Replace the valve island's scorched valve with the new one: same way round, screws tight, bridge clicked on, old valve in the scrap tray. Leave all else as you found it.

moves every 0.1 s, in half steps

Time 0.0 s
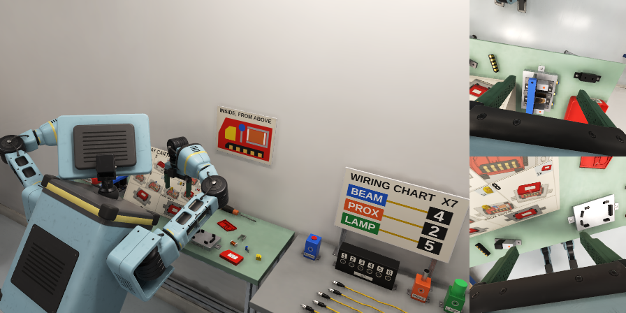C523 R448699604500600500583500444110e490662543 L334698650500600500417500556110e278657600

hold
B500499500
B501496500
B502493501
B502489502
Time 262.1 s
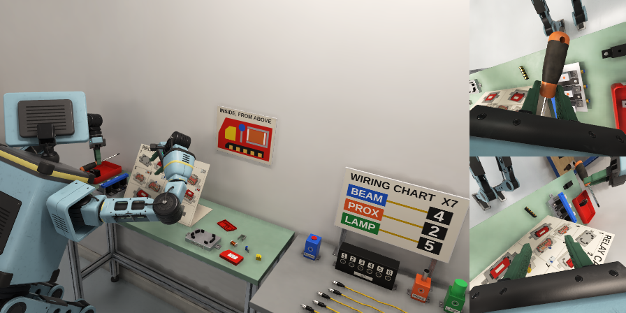C523 R417681626442574534457437564060e447682543 L341698662517593466460538584026e264683696

L484514501534576494500e520476495
L482516501532578498500e510460493
L482512501528580502500e507442488
L482514501526580506500e509438485
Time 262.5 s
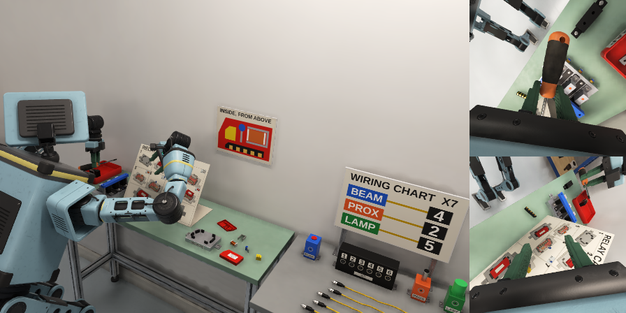C523 R417681626442574534457437565060e447682543 L337702662501599483516517597026e267675695

L484514501521580509500e509434481
L484510501519582511500e511436479
L482510501517582515500e517452481
L482512501513580519500e521458479
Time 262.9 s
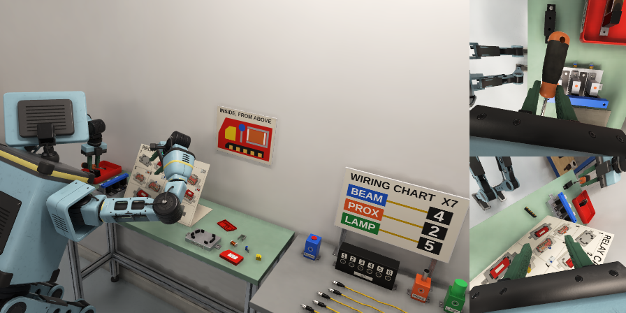C523 R417681626442574534457437565060e447682543 L333704662486599501569509572026e270662691

L484512501509580523500e523464479
L484508501507576524500e523468479
L486508501505564522500e523480485
L490506499503546518500e517486489
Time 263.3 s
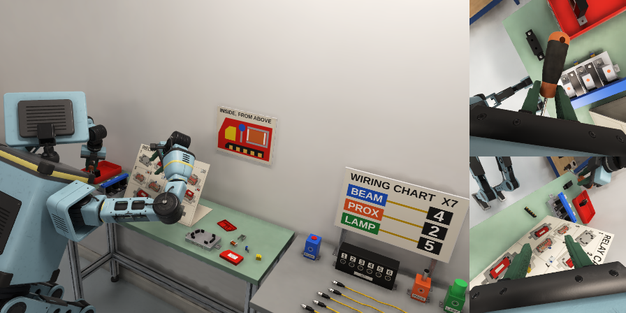C523 R417680626442574534457437564060e447682544 L330706662473595516593521530026e275656687

L494504500501528512500e511488491
hold
hold
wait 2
B500499500
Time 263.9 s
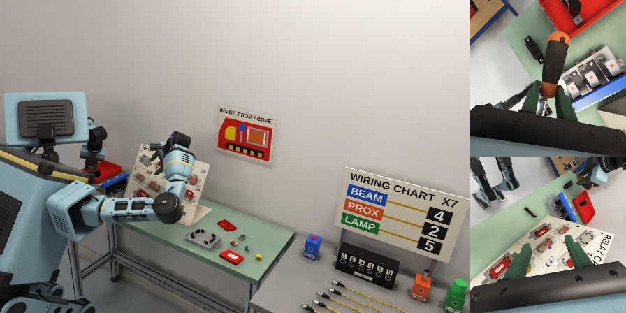C523 R417681626442574534457437565060e447682544 L330707662471594519594525522026e276654685

B500497500
B500494500
B500492500
B500491500
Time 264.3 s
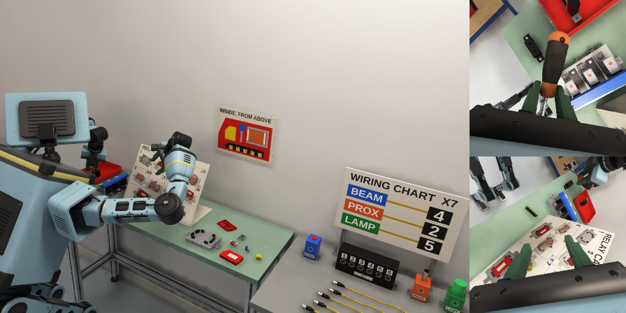C523 R419681625442574534457437565060e449682543 L332707661471594519594525523026e278654684

B500489500
R500500500 B500487500
B500485500
B500483500
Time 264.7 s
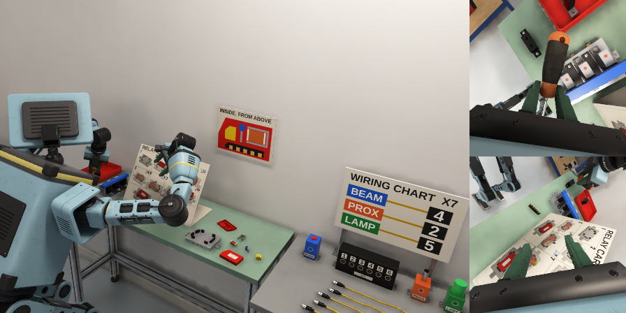C523 R424681622442574534457437565060e455682539 L337707658471594519594525523026e284654680

B500480500
B500478500
B501477500
B501476500
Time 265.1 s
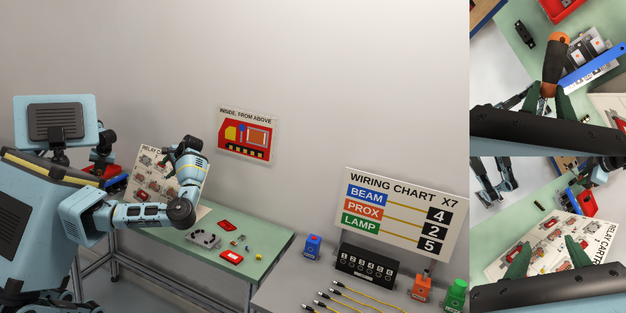C523 R432681617442574534457437565060e462682535 L344707654471594519594525523026e291654677

B500474501
B500473501
B500471500
B500469500
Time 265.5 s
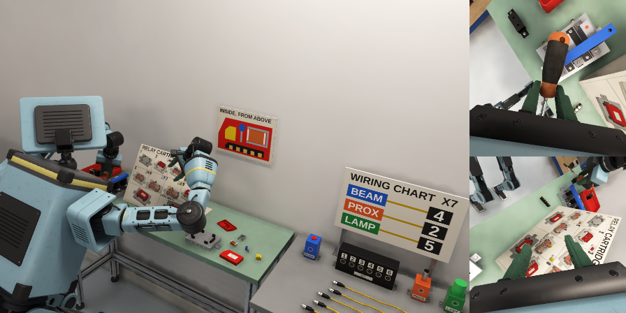C523 R442681612442574534457437565060e472682529 L354707648471594519594525523026e301654671

B500468500
B500467500
B501466500
B501464500
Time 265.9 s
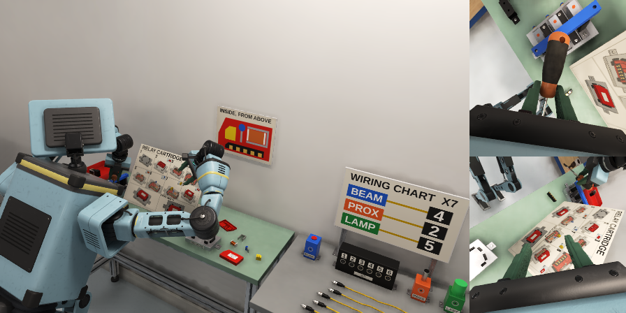C523 R454681605442574534457437564060e484682522 L367707641471594519594525523026e313654664

B500463500
B500463500
B500462500
B500461501
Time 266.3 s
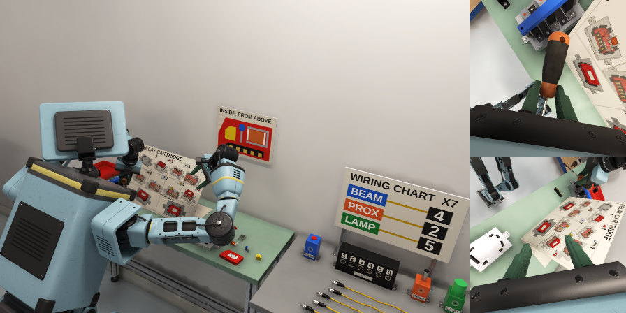C523 R470681596442574534457437565060e502682512 L383707632471594519594525523026e331654653

B501460501
B501460500
B500460500
B500460500
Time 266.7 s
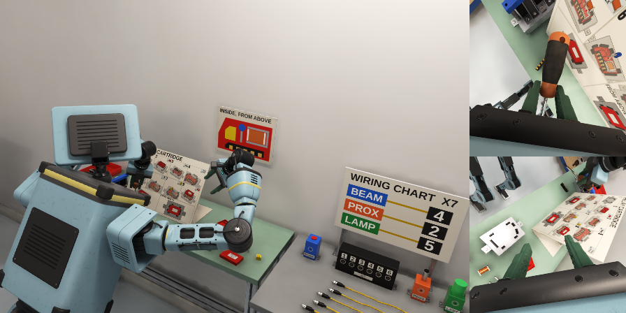C523 R484681588442574533457437564060e514682506 L396707624471594519594525523026e343654647

B500460500
B500460500
B500459500
B501459501
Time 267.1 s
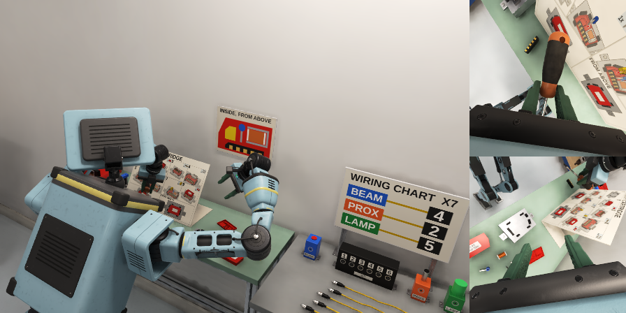C523 R499681579442574533457437564060e529682497 L411707615471594519594525523026e358654638

B501460501
B500461500
B500461500
B500461500
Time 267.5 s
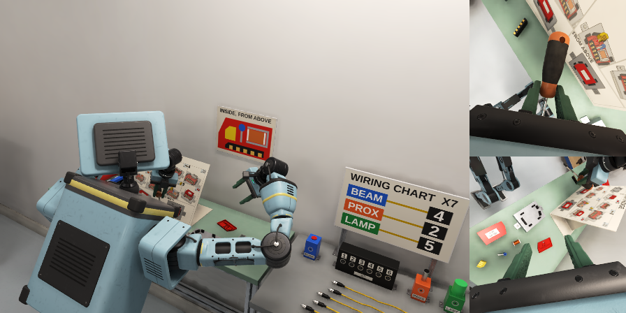C523 R514681571442574533457437564060e544682489 L426707607471594519594525523026e373654630

B500462500
B501463500
B501464500
L500500502 B500465500
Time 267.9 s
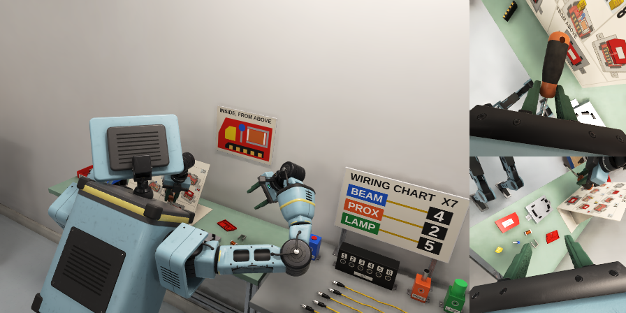C523 R528681563442574533457437564060e558682481 L441707599471594519594525523026e387654622

B500466500
B500467501
B500468501
B500470500
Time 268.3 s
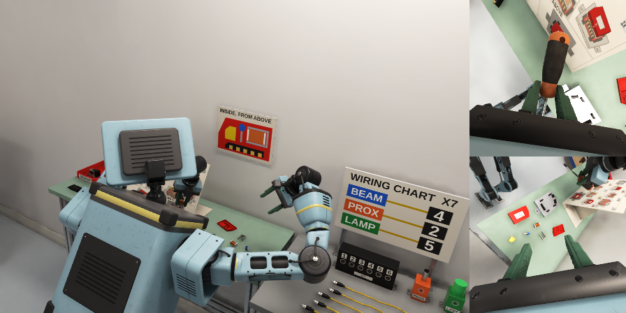C523 R540681556442574533457437564060e571682474 L453707592471594519594525523026e399654614

B501471500
B501473500
B500474500
B500476500
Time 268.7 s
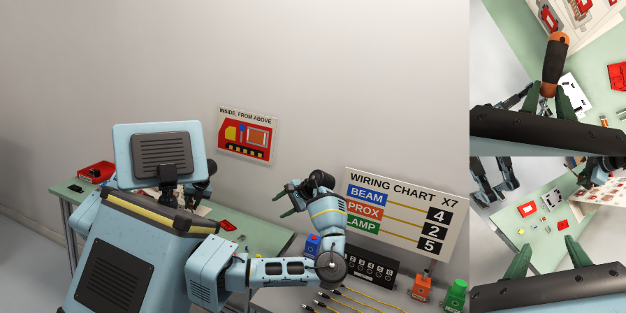C523 R551681550442574533457437564060e581682468 L464707586471594519594525523026e410654609

B500478500
B500480500
B500482500
B500484500
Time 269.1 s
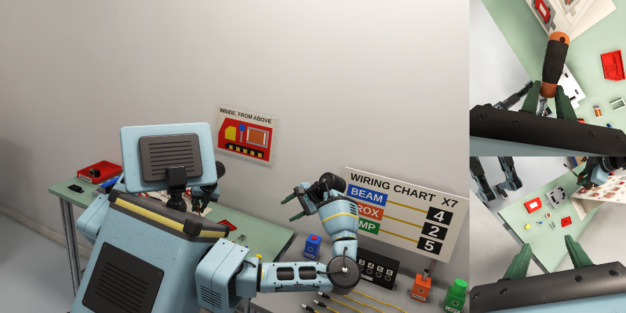C523 R559681546442574533457437564060e589682463 L471707582471594519594525523026e418654604

B500486500
B500487500
B500489500
B500492500
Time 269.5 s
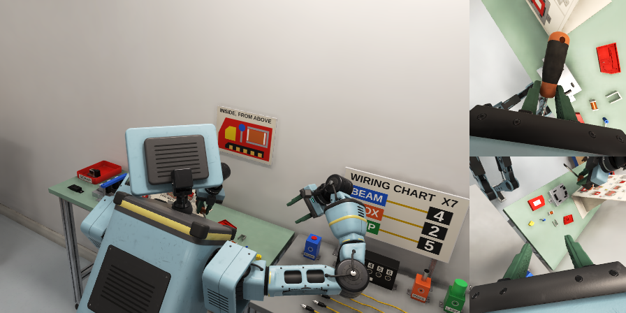C523 R564681543442574533457437564060e594683461 L476707579471594519594525523026e422654601

B500494500
B500496500
hold
hold
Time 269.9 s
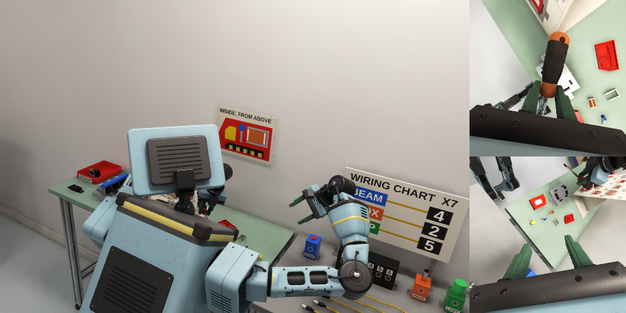C523 R565681542442574533457437564060e596683460 L478707578471594519594525523026e424654600

hold
L509506517502494498500
L522514535504486498500
L535524556506478496500
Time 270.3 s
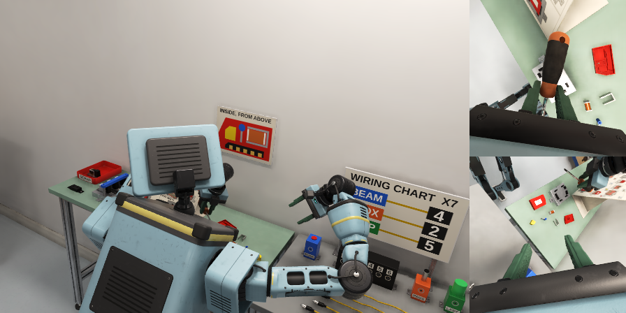C523 R565681542442574533456437564060e595682460 L480708581471594518593524528026e425656601

L544530573510472495500e518518503
L549536583512468493500e524520501
L553536585512466493500e530524500
L553536589512464493500e540526496
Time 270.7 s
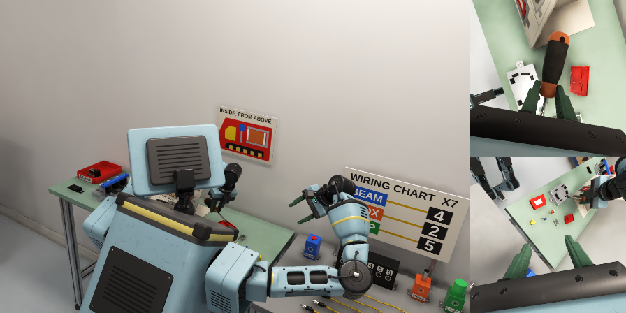C523 R565681542442574533456437564060e596682460 L490715598470594518585517551026e431661601

L553536587512466493500e542530495
L553536587512466493500e547534491
L553536585512466493500e555532483
L551534583512468493500
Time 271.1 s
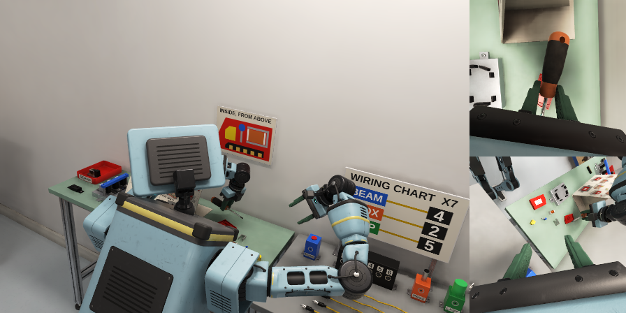C523 R565681542442574533456437564060e596682460 L502723617470594517569508572026e442668599

L548530577512470493500
L538538562510476495500
L527550544506484494500
L515554525504492496500
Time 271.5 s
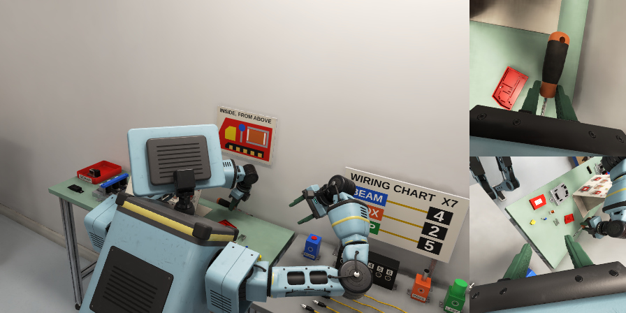C523 R565681542442574533456437564060e596682460 L510732630471594518555501584026e454678594

L506552508
L502542500
L500532498
L500518500
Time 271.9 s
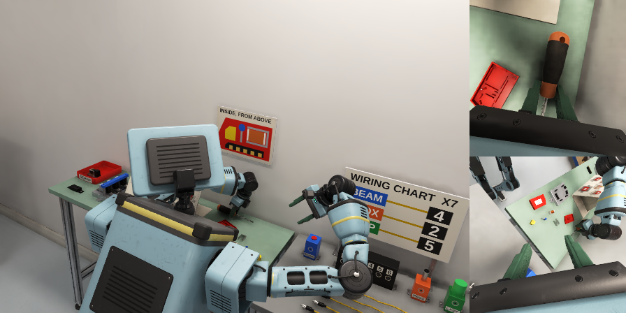C523 R565681542442574533456437564060e596682460 L511741632471594518554500584026e455683594

L500508500
hold
hold
L500502500500500500521
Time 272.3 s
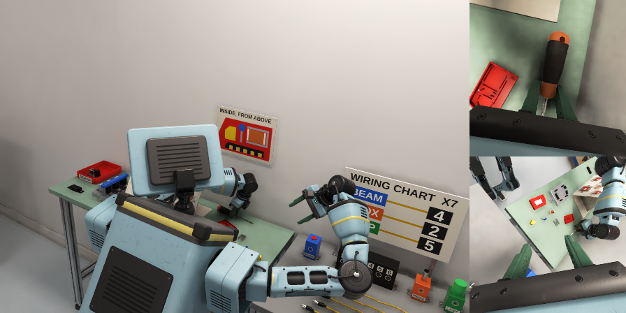C523 R565681542442574533457437564060e596682460 L511742632471594518554500584026e455684594

hold
hold
L500502498
L500496498
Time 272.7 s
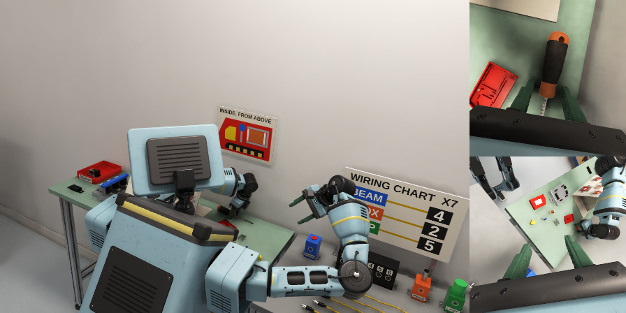C523 R565681542442574533457437564060e596682460 L511742632471594518554500584047e455684594

L500482498
L500462500
Re500502500 L498442496e500464494
L497428488e494452496
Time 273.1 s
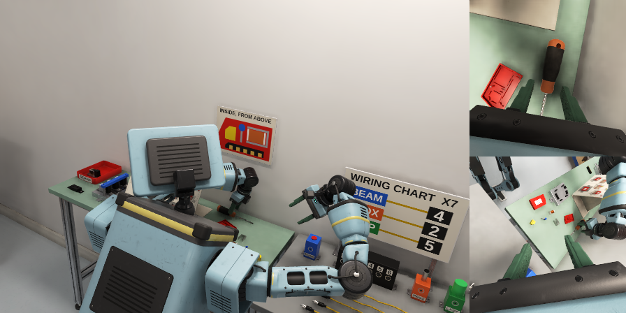C523 R565681542442574533457437564060e596683460 L511732631471594519554500584047e454679594

L496422474
L494424466500498500500
L492428461
L492436463
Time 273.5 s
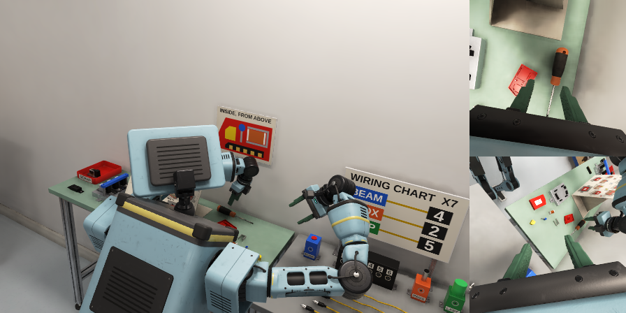C523 R565681542442574533457437564060e596683460 L509716623471594519553499584047e451669594

L494452472
L497470482
L498488492
L500498498
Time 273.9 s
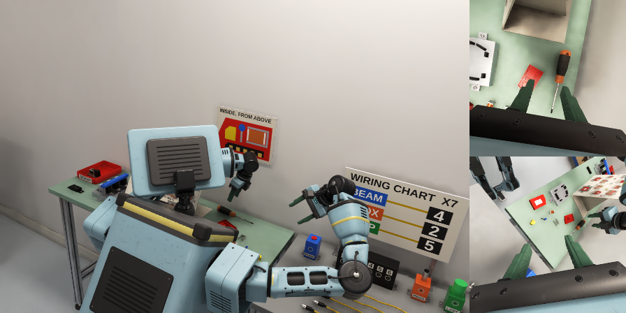C523 R565681542442574533457437564060e596683460 L508711620471594519553500585047e449665593

hold
L500500500
hold
hold
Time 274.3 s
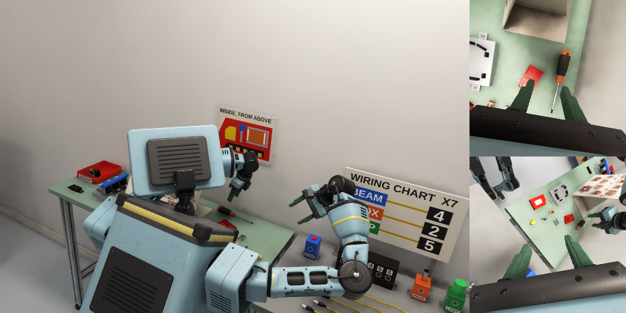C523 R565681542442574533457437564060e596683460 L508711620471594518553500585047e449665593

hold
hold
hold
hold
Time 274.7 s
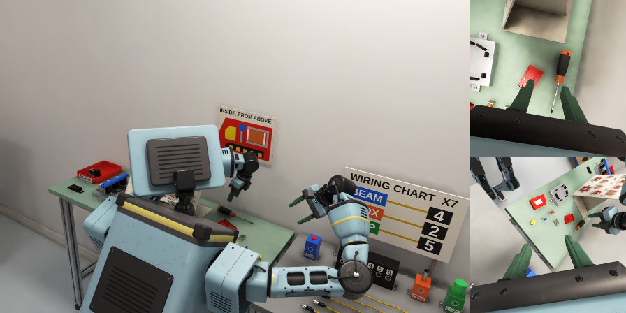C523 R565681542442574533457437564060e596683460 L508711620471594518553500585047e449665593

done
